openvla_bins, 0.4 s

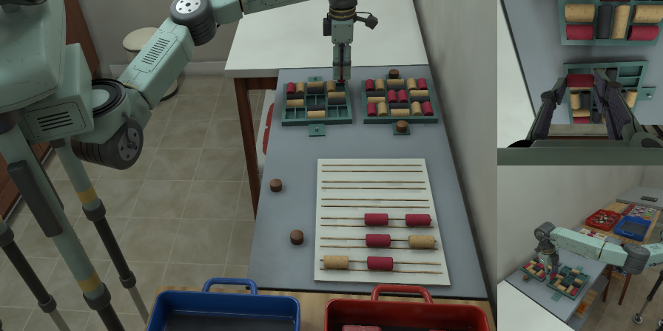R 245 -259 1326, 11 74 66, -12 67 -73, 44. Base. Camera 795, -11 -74 -66

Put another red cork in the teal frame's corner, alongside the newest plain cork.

129 133 135 128 123 123 84 128 128 128
